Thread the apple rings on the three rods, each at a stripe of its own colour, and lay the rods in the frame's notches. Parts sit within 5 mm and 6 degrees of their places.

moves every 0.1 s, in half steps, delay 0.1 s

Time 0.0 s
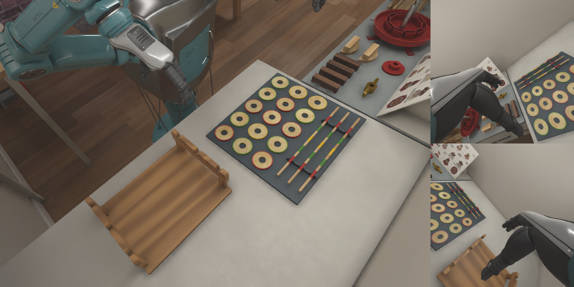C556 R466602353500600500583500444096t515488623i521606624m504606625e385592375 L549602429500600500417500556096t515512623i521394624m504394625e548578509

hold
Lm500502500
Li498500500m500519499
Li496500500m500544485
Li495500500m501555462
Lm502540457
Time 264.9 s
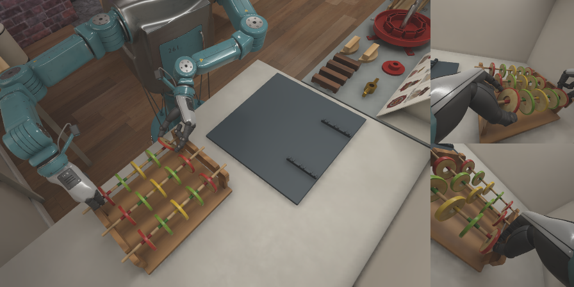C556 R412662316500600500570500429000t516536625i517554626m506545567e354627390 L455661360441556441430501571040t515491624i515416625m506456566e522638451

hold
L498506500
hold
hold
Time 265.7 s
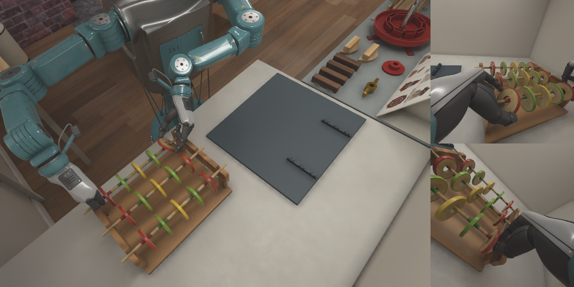C556 R412663316500600500570500429000t516536625i517554626m506545567e354627390 L455662360446564445430501571040t515491624i515416625m506456567e520634450

hold
hold
Lt501496500i500504500
Lt501498500i500502500
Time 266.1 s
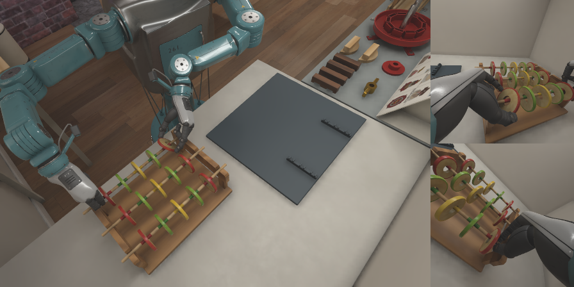C556 R412663316500600500570500429000t516536625i517554626m506545567e354627390 L455662360446564445430501571040t515491624i515416625m506456567e520634450

Lt500501500i500499500
hold
Lt499502500i500498500
Lt500502500i500498500
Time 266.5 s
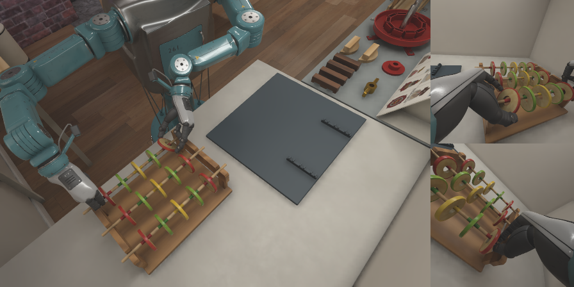C556 R412663316500600500570500429000t516536625i517554626m506545567e354627390 L455662360446564445430501571042t515492624i515415625m506456567e520634450

Lt500504500i500496500
Lt500503500
hold
hold
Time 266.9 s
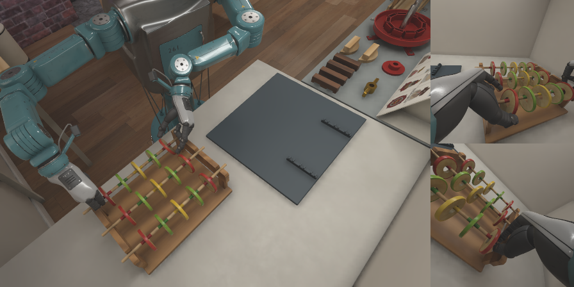C556 R412663316500600500570500429000t516536625i517554626m506545567e354627390 L455662360446564445430501571047t515495625i515411625m506456567e520634450

hold
hold
L498504500
L503488505502500500500
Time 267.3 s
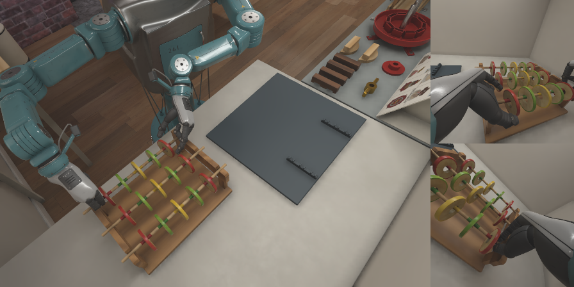C556 R412663316500600500570500429000t516536625i517554626m506545567e354627390 L455662360446564445430501571048t515496625i515411625m506456567e520634450

L511468514505500497500
R506500507 L533444525507498494500i500499500m500500501
R511500514 L550434537510498491500m500500504e545436516
R519500520 L568440545514500489500m500500506e558416527
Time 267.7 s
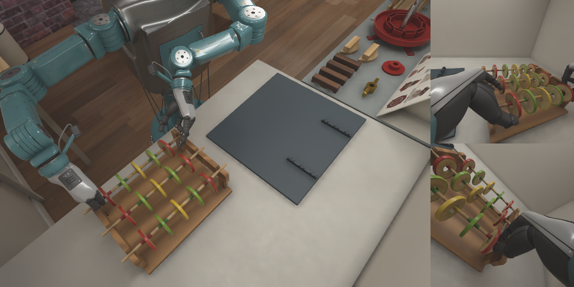C556 R412663316500600500570500429000t516536625i517554626m506545567e354627390 L458656363448567447429500571048t515496625i515411625m507456567e523630450

R522500522500498500500 L582452552517500486500m500500505e564428536
R524500523 L590464557517498484500m500500503e565450542
R524500521 L591474556517498484500m500500502e564464546
R516498517 L593486556517500484500e563472551
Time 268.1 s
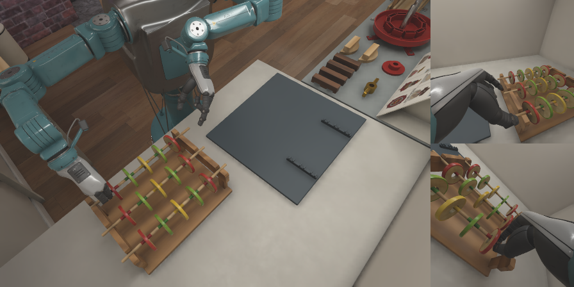C556 R417663321500600500571500429000t516536625i517554626m506545567e353627391 L475646374455577454429500570048t515496625i515410625m507456573e536616458

R508498508 L594496558517500486500e562478555
L594502560517500486500e558492554
L594502558517498484500e554496555
R498502499 L596502557517498484500
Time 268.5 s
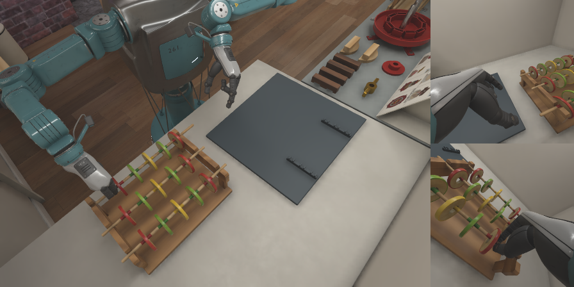C556 R419663323500600500571500429000t516536625i517554626m506545567e353627391 L495644387464586464428500570048t515496625i515410625m507456574e550611469

R495500495 L594500558517498486500
R487498487 L594502558517500486500
R481500480 L594502558517500484500
R476502475 L594502558517498484500e535488568
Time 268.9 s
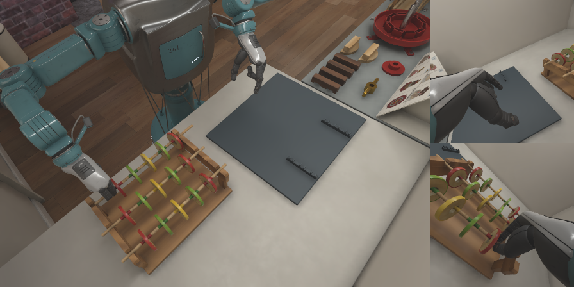C556 R418663322500600500571500429000t516536625i517554626m506545567e353627391 L516645400475593474428500569048t515496625i515410625m507456574e560611482

R474500475 L594502558517498486500
R481498482 L594502558517498486500
L594504558517500484500
R500500500 L594504558517500484500
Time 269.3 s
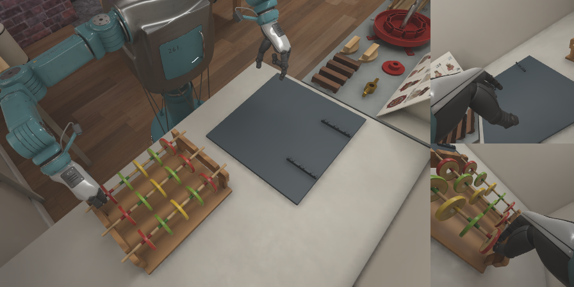C556 R413663317500600500571500429000t516536625i517554626m506545567e354628390 L536645413485598485427499568048t515496625i515410625m507456574e567610497

L591502556517498486500e516502560
L589502555513498487500e512500561
L584502552510498489500e510504559
L570500545506500492500
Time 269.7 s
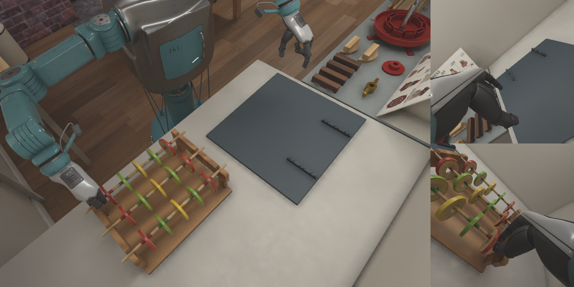C556 R413663317500600500571500429000t516536625i517554626m506545567e354628390 L556646425496600496426500568048t515496625i515410625m507456574e570611510

L553500533505500495500
L531500517
hold
hold
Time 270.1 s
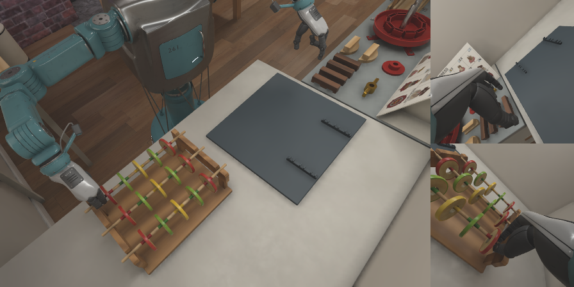C556 R413663317500600500571500429000t516536625i517554626m506545567e354627390 L568646433500600500426500568048t515496625i515410625m507456574e572612519

hold
L500500500
hold
hold
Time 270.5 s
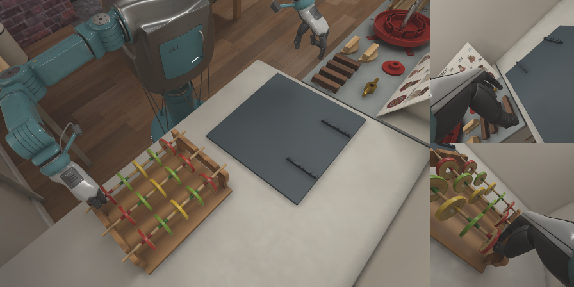C556 R413663317500600500571500429000t516536625i517554626m506545567e354627390 L568646433500600500426500568048t515496625i515410625m507456574e572612519

hold
hold
hold
hold
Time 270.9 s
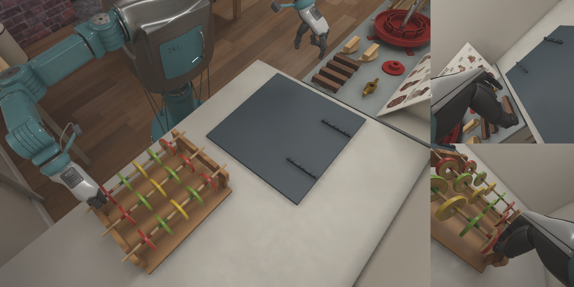C556 R413663317500600500571500429000t516536625i517554626m506545567e354627390 L568646433500600500426500568048t515496625i515410625m507456574e572612519

hold
hold
hold
hold
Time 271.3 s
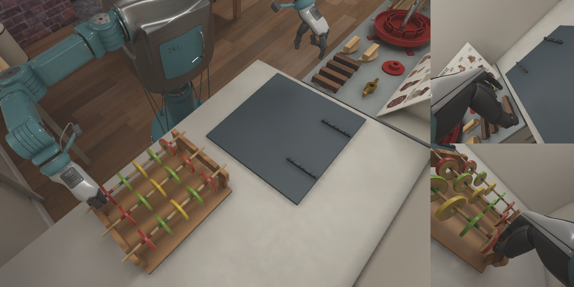C556 R413663317500600500571500429000t516536625i517554626m506545567e354627390 L568646433500600500426500568048t515496625i515410625m507456574e572612519

hold
hold
hold
R502500501
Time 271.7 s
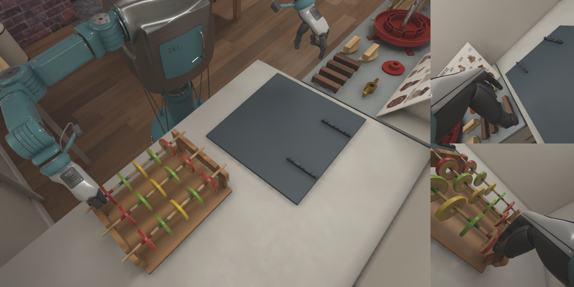C556 R413663317500600500571500429000t516536625i517554626m506545567e354627390 L568646433500600500426500568048t515496625i515410625m507456574e572612519

R516500515
R527498528
R529498528
R524500523
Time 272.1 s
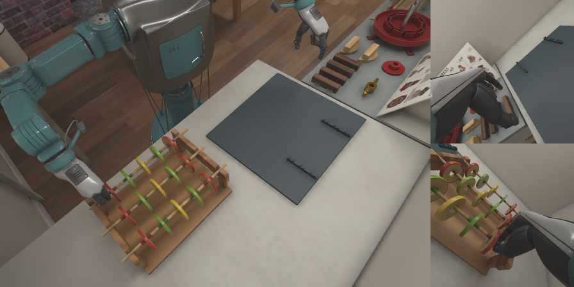C556 R416663320500600500571500429000t516536625i517554626m506545567e353627391 L568646433500600500426500568048t515496625i515410625m507456574e572612519

R516500515
R508500508
hold
R500500500
